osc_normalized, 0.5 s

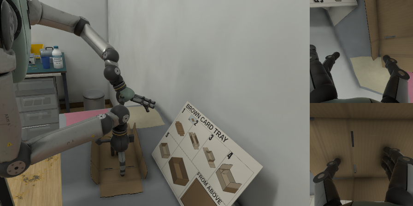R 398 -105 19, 1 1 -100, 12 99 1, 105, tips 0 -63 145, 23 60 146, 0 61 146, -23 60 147. L 532 82 130, 44 -26 -86, -75 42 -51, 110, tips 0 65 145, 23 -103 129, 0 -63 147, -23 -103 129. Base. Camera 202 -793 670, 39 80 -45, 91 -41 8

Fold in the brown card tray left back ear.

[0.000, 0.000, 0.000, 0.000, 0.000, 0.000, -0.43, 0.000, 0.000, 0.000, 0.000, 0.000, 0.000, 0.000, 0.000, 0.000, 0.000, 0.000, 0.000, 0.379, -0.081, -0.053, 0.000, 0.000, 0.000, -0.75, 0.000, 0.000, 0.000, 0.000, 0.000, 0.000, 0.000, 0.000, 0.000, 0.000, 0.000, 0.000, 0.000, 0.000, 0.000]
